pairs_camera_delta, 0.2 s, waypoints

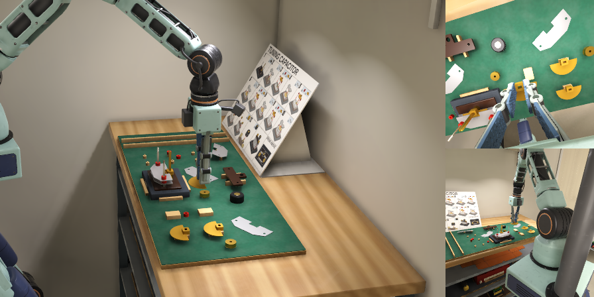R -47 60 1791, -2 92 38, 25 38 -89, 17. Base. Camera 851, 3 -92 -38

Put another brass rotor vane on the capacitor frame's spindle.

position x=-19 y=-45 z=+13 rotation rx=+0.0 ry=-0.1 rz=+0.4 grip=-3 | base forward=+0 left=+0 turn_left=+0.0
